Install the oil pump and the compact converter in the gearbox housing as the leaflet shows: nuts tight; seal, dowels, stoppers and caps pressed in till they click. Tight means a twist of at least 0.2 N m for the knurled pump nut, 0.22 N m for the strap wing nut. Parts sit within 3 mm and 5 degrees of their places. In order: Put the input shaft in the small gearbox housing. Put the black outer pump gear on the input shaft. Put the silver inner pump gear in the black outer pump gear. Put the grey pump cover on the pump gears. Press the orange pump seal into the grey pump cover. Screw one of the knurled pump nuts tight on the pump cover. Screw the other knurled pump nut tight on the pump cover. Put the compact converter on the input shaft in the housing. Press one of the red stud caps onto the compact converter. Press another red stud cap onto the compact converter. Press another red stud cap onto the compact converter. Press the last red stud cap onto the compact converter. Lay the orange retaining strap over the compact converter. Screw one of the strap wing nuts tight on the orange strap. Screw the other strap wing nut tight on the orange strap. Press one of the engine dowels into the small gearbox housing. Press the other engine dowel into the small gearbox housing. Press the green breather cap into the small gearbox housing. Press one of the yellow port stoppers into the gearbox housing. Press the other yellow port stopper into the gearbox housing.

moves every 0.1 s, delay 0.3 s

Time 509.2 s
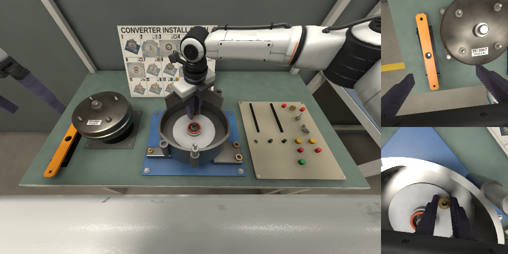C556 R503609339500600500583500556024e570530308 L391577319500600500600500499128e364533252 E500557

R501501500500548500500
R501501500500529500500
R501501500500510500500
hold
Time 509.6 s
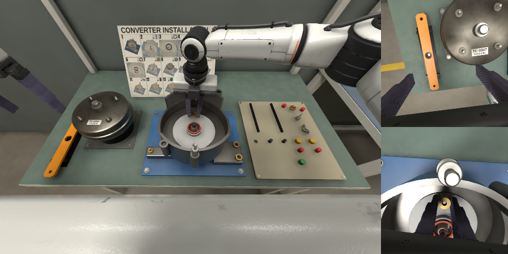C556 R503609339500600500598500481024e570529308 L391577319500600500600500499128e364533252 E500557

hold
R500501500500499500510
R500501500500499500503
R500501499
R499501492500499500500
R498500488500498500500
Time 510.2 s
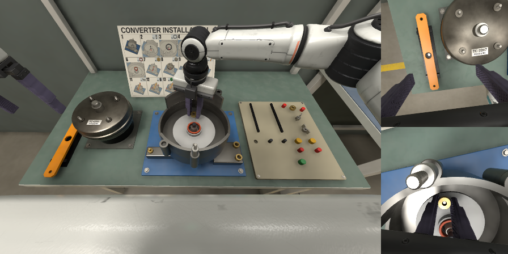C556 R503609339500600500593500464024e570529308 L391577319500600500600500499128e364533252 E500557

R504499505500498500500
R511499522500498500500e500499500
R506500522500498499500e495497500
R497500508500498499500
